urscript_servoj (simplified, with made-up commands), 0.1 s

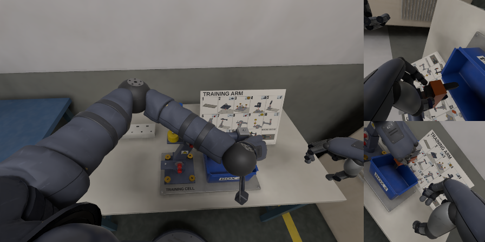R joints 84 85 -84 126 92 -53 -5, 431 -280 313, 0 0 -100, 71 71 0, 41, tips 15 18 124, 23 75 125, 6 75 126, -10 40 66, -21 39 60. L joints 80 9 -101 115 24 -80 33, 468 -83 246, 60 30 -74, -39 92 5, 17, tips 15 -24 124, 15 -67 126, 7 -45 63, -10 -41 57, -22 -41 51. Torso joints 772. Base. Head 19 48. Camera 124 26 721, 63 22 -75, 33 -94 0
right: servoj([1.4587, 1.4809, -1.4706, 2.1924, 1.6118, -0.9218, -0.0955])
right: rq_move(145)
right: set_thumb([0.015, 0.018, 0.124])
right: set_index([0.023, 0.075, 0.125])
right: set_middle([0.006, 0.075, 0.126])
right: set_ring([-0.010, 0.040, 0.066])
right: set_little([-0.021, 0.039, 0.060])
left: servoj([1.3960, 0.1607, -1.7667, 1.9992, 0.4130, -1.4008, 0.5731])
left: rq_move(210)
left: set_thumb([0.015, -0.024, 0.124])
left: set_index([0.015, -0.067, 0.126])
left: set_middle([0.007, -0.045, 0.063])
left: set_ring([-0.010, -0.041, 0.057])
left: set_little([-0.022, -0.041, 0.051])
set_torso([0.772])
set_base([0.000, 0.000, 0.0000])
set_head([0.3374, 0.8455])

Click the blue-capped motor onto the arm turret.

right: rq_move(146)
right: set_thumb([0.016, 0.018, 0.124])
right: set_ring([-0.010, 0.040, 0.067])
left: rq_move(202)
left: set_thumb([0.015, -0.022, 0.124])
left: set_index([0.015, -0.071, 0.125])
left: set_middle([0.006, -0.044, 0.069])
left: set_ring([-0.010, -0.041, 0.063])
left: set_little([-0.021, -0.039, 0.056])
set_base([0.000, 0.000, -0.0001])
set_head([0.3361, 0.8451])
